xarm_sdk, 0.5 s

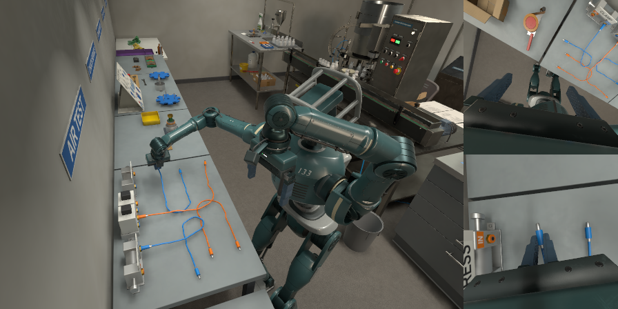R 410 -614 75, -6 -43 -90, -99 15 0, 11. L 392 140 501, 0 0 -100, 0 -100 0, 110. Base. Camera 777 482 952, -50 -64 -58, -81 59 5
right.set_servo_cartesian([410.4, -613.7, 74.8, -179.8, -25.8, -99.0])
right.set_gripper_position(88)
left.set_servo_cartesian([392.1, 139.8, 501.3, 180.0, -0.1, 0.0])
left.set_gripper_position(850)
base.move(0.0, 0.0, 0.0)

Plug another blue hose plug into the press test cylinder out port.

right.set_servo_cartesian([430.2, -593.8, 98.8, -180.4, -26.0, -77.7])
right.set_gripper_position(1)
left.set_servo_cartesian([392.5, 139.5, 501.1, 180.0, -0.1, 0.0])
base.move(-0.1, 0.0, 0.0)
